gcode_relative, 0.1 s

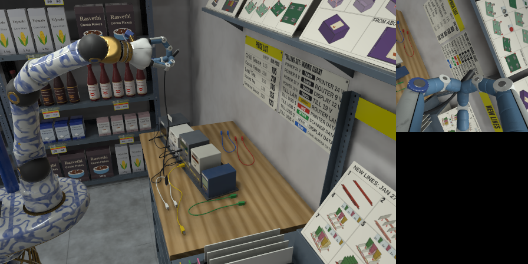R 550 -239 1541, 95 18 -25, 29 -82 49, 0, tips 0 -9 134, 5 3 131, -7 6 134. Base. Camera 202 -1173 1790, 38 80 -46, 90 -43 -2

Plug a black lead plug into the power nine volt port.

G91 G1 X0.0 Y0.0 Z0.0 A0.0 B0.0 C0.0 S0.0
M100 (base) -17.7 2.6 0.0
